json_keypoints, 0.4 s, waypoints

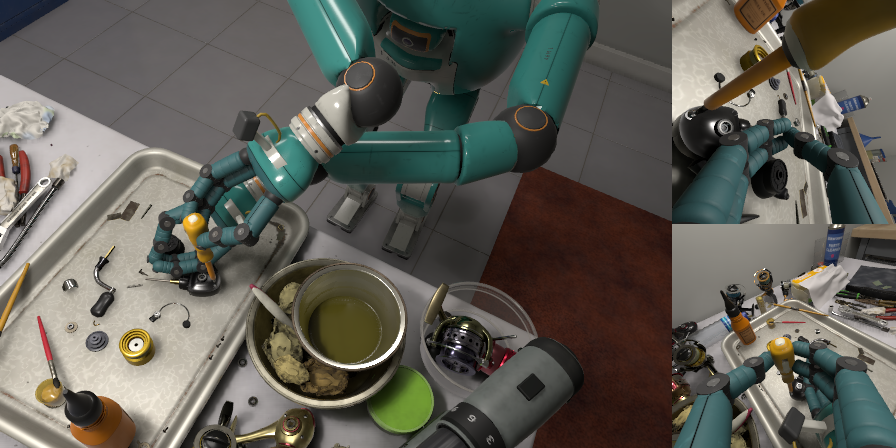R 784 -20 899, 72 -46 -52, -57 -82 -8, 16, tips 0 -18 145, 12 15 145, -12 16 146. L 796 -95 782, 81 -46 -35, 1 -60 80, 0, tips 0 7 145, 12 -1 145, -12 -2 146. Camera 1026 223 1375, -55 -20 -81, -46 88 9
{"right": {"points": [697.6, 34.4, 960.9, 794.5, -5.7, 900.0, 774.1, -35.0, 897.3], "thumb": [0.0, -17.6, 144.8], "index": [11.5, 15.1, 145.5], "middle": [-11.5, 15.6, 145.5]}, "left": {"points": [698.0, -39.3, 824.6, 795.8, -100.5, 790.2, 795.6, -88.6, 774.2], "thumb": [0.0, 7.3, 144.7], "index": [11.5, -0.7, 145.1], "middle": [-11.5, -2.1, 146.1]}}

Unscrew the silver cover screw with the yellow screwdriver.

{"right": {"points": [697.9, 34.4, 955.7, 790.6, -11.7, 894.1, 778.6, -28.9, 892.5], "thumb": [0.0, 5.1, 133.9], "index": [11.5, -4.7, 136.6], "middle": [-11.5, -0.6, 139.2]}, "left": {"points": [698.7, -38.9, 819.3, 796.6, -100.3, 785.5, 796.4, -88.5, 769.4], "thumb": [0.0, 6.3, 143.9], "index": [11.5, -1.8, 145.4], "middle": [-11.5, -1.6, 145.9]}}
